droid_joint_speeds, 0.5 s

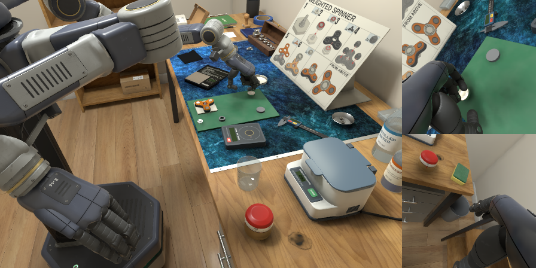R joints 11 100 89 124 -65 -100 -112, 267 -470 187, 0 0 -100, 94 -34 0, 96, tips 15 -12 123, 21 106 124, 4 106 125, -13 107 122, -28 104 102. L joints 30 52 -59 71 39 -64 8, 630 146 37, -1 0 -100, -95 32 1, 21, tips 17 -22 107, 17 -72 107, 6 -44 74, -10 -40 66, -21 -39 60. Torso joints 503. Base. Camera 429 -732 594, 3 76 -65, 100 -9 -5

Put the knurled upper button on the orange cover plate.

[0.00, 0.00, 0.00, 0.00, 0.00, 0.00, 0.00, 0.00, 0.000, 0.000, 0.000, 0.000, 0.000, 0.000, 0.000, 0.000, 0.000, 0.000, 0.000, 0.000, 0.000, 0.000, 0.000, -0.19, 0.12, 0.07, -0.30, -0.16, 0.06, 0.33, 0.78, 0.000, 0.000, 0.000, 0.000, 0.000, 0.000, 0.000, 0.000, 0.000, 0.000, 0.000, 0.000, 0.000, 0.000, 0.000, 0.001, 0.000, 0.000, 0.000]
